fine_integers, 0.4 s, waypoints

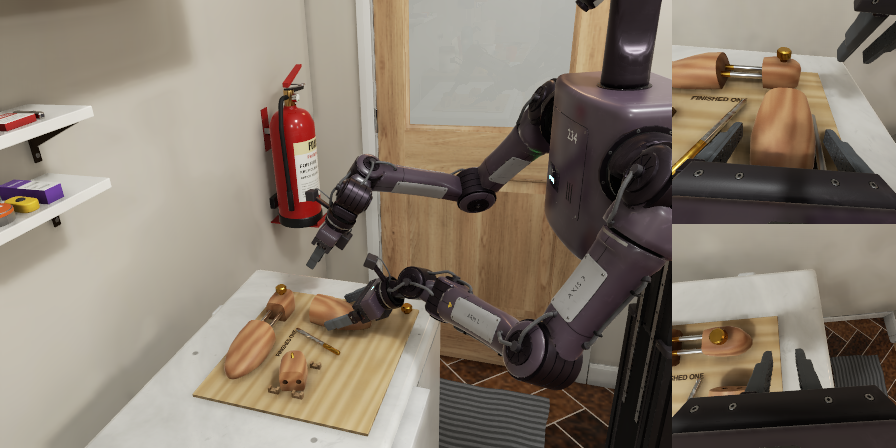R 609 -278 101, 50 -18 -85, -33 -94 0, 29. L 548 -153 34, 80 -32 -50, -37 -93 0, 105. Base. Camera 483 934 752, 5 -91 -42, -100 -3 -7
60930,-27830,10113,28910,-4861,8350,2864,54777,-15252,3400,25179,-4858,14557,10500,0,0,0

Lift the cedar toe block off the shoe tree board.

60926,-27825,10114,28912,-4862,8350,2864,54803,-15211,3438,25183,-4857,14554,6500,4,-1,1
